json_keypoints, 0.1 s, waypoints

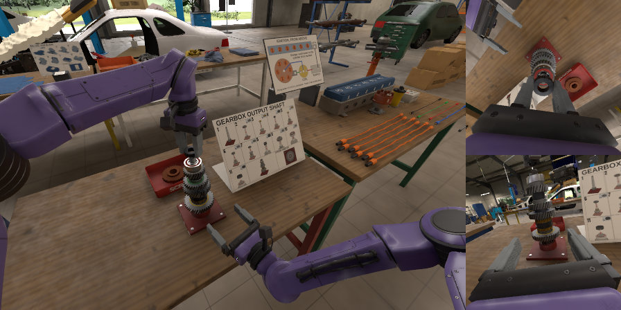R 475 43 113, 72 69 3, 69 -72 0, 93. L 575 141 289, 0 0 -100, 34 94 0, 38. Base. Camera 137 4 619, 79 3 -62, 4 -100 0
{"right": {"points": [388.5, -40.3, 109.2, 435.8, 83.4, 112.7, 514.0, 2.2, 113.1]}, "left": {"points": [575.0, 140.2, 408.8, 585.1, 167.9, 288.9, 565.5, 113.1, 288.7]}, "base": [0.0, 0.0, 0.000]}

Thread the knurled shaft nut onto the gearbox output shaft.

{"right": {"points": [387.3, -40.4, 108.3, 435.8, 82.9, 112.9, 513.1, 1.0, 113.6]}, "left": {"points": [575.1, 140.1, 400.8, 583.5, 163.1, 280.8, 567.1, 117.9, 280.7]}, "base": [0.3, 0.0, 0.000]}
